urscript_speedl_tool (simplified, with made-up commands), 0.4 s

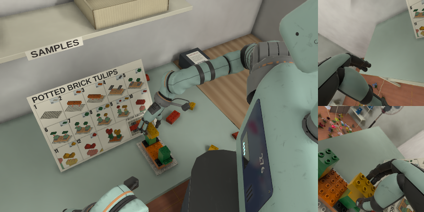R 1 755 551, -1 100 -3, -83 -3 -56, 39, tips 13 13 104, 20 65 105, 5 65 105. L -138 576 154, 0 100 0, 99 0 -16, 81, tips 13 10 103, 18 -89 104, 3 -90 105. Base. Camera 1630, 3 75 66, 100 -4 0

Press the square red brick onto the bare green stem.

right: speedl(in_tool([-0.059, -0.066, -0.118, 0.00, -0.01, 0.33]), a=5)
right: rq_move(117)
right: set_thumb([0.000, -0.006, 0.000])
right: set_index([0.000, 0.009, 0.000])
right: set_middle([0.000, 0.007, 0.002])
left: speedl(in_tool([0.000, 0.000, 0.000, 0.00, 0.00, 0.00]), a=5)
left: rq_move(0)
left: set_thumb([0.000, 0.000, 0.000])
left: set_index([0.000, 0.000, 0.000])
left: set_middle([0.000, 0.000, 0.000])
set_base([0.000, 0.000, 0.000])
